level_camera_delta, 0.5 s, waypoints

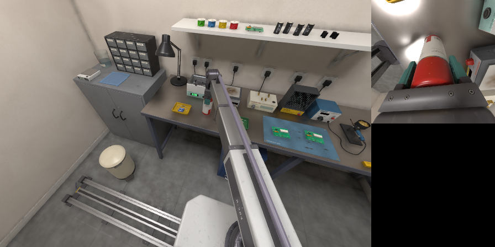R 159 590 721, 0 100 0, 35 0 94, 65. Base. Camera 718, 0 76 65, 100 0 0

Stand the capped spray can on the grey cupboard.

R500474500500500500491
